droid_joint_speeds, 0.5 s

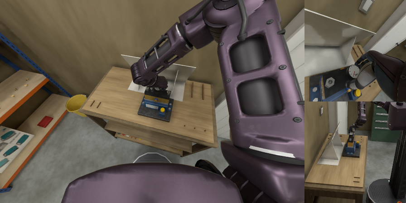R joints 120 1 -134 108 88 -74 167, 474 -30 209, 16 7 -98, 43 -90 0, 34, tips 12 8 104, 12 71 105, 5 37 57, -8 35 49, -19 34 45. Torso joints 757. Base. Head 0 57. Camera 121 -1 624, 54 0 -84, 0 -100 0

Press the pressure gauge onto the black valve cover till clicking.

[0.05, 0.02, 0.03, 0.02, 0.02, -0.02, -0.06, 0.50, 0.000, -0.004, 0.000, 0.000, 0.009, 0.000, 0.000, 0.000, 0.005, 0.000, -0.003, 0.009, 0.000, -0.002, 0.005, 0.000, 0.000, 0.000, 0.000, 0.00, 0.00]
